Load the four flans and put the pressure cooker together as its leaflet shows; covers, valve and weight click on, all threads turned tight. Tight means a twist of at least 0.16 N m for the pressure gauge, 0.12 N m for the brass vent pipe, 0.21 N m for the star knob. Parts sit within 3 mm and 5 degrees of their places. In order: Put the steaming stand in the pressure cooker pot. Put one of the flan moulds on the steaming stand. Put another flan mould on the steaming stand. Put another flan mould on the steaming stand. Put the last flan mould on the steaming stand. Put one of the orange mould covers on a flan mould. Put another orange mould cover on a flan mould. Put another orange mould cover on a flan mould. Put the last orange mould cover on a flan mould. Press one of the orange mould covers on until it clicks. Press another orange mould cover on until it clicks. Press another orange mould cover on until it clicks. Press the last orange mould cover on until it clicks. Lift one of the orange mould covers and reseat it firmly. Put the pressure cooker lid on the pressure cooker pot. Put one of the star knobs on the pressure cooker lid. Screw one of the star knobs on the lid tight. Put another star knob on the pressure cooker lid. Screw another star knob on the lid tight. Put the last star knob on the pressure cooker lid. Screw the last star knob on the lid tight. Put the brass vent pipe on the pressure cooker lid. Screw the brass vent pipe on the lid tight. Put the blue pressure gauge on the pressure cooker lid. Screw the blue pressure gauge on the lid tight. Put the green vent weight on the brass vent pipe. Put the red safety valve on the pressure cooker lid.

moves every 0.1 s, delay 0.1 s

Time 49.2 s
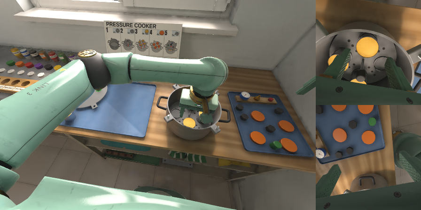C553 R611574302500600500486500401110e637537237 L532604313500600500403500524066e459547315 E508554

L442482506500492500500
L436493507499492501500e438496502
L434501507499492501500
L434504506499492501500
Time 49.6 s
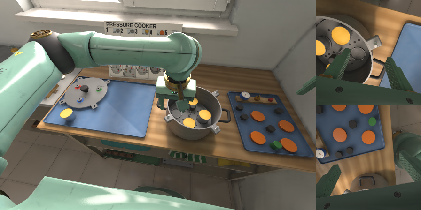C553 R611574302500600500486500401110e637537237 L510594315501600501401501514066e437540318 E508554

L434506506499492501500
L435507507500492501500
L435507507500492501500
L434507507500492501500
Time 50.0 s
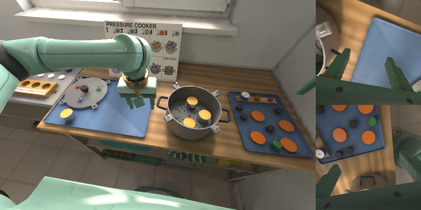C553 R611574302500600500486500401110e637537237 L482596318501600500400501502066e409541311 E508554

L435507507500492501500
L435507506499492501500
L435507507499492501500
L436507507500492501500
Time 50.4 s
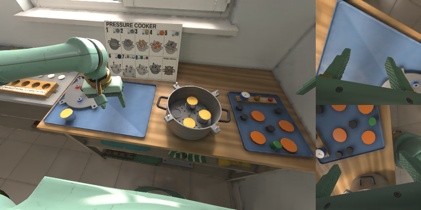C553 R611574302500600500486500401110e637537237 L454599321501600500400501490066e385543295 E508554

L435507507500492500500
L434507507500492500500
L436508506500492501500
L437510507500492501500
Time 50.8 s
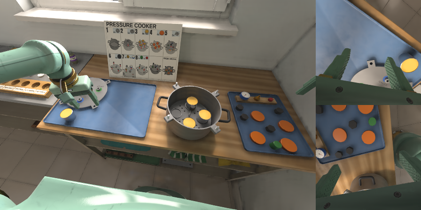C553 R611574302500600500486500401110e637537237 L426603324501600500402501478066e371541276 E508554

L438514507500492501500
L443517506501493501500
L459521504501494501500
L478521503501496500500
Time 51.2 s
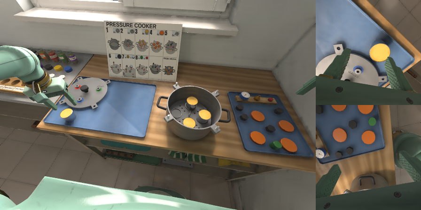C553 R611574302500600500486500401110e637537237 L399609327500600500405500467066e366539264 E508554

L492513502500498500500
L499504500
hold
hold
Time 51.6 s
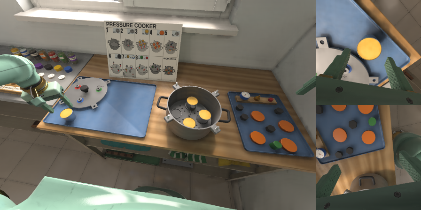C553 R611574302500600500486500401110e637537237 L393615327501600499407500464066e366540263 E508554

hold
hold
L500513499
L499525498
L499527498
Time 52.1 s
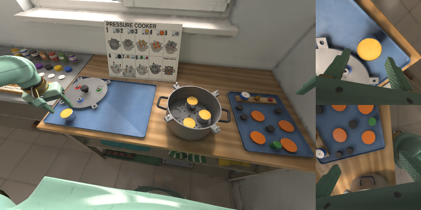C553 R611574302500600500486500401110e637537237 L393617327500600500407500464066e366540263 E508554

L500522499
L500513499
hold
L500500500
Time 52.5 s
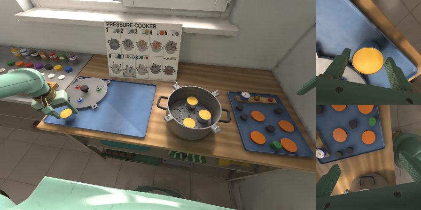C553 R611574302500600500486500401110e637537237 L393626326500600499407500464066e367543265 E508554

hold
L500499500500499500479
hold
hold
